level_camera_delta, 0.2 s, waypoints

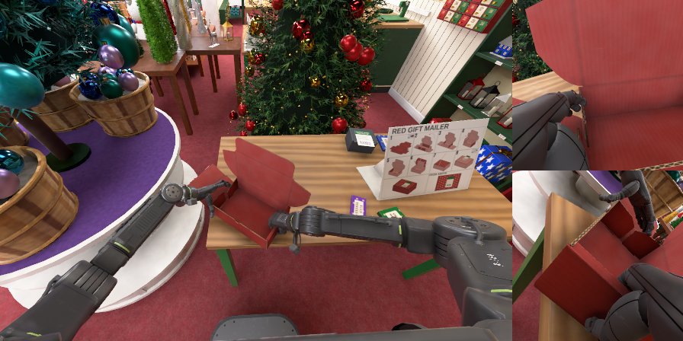R 74 667 295, 2 100 3, -80 0 60, 3, tips 12 33 102, 14 49 103, 3 50 103, -10 50 102, -23 51 92. L -127 635 399, 60 78 -17, -40 11 -91, 81, tips 13 31 88, 17 -110 90, 3 -111 91, -11 -111 87, -26 -105 71. Base. Head -3 49. Camera 689, 0 75 66, 100 0 0

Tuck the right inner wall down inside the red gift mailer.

R501507502499501500497t501504499i501498500m500499500r500499500l500499500 L500507499496500501500t499500501i493517509m500500500r500500500l500499499 B500500500
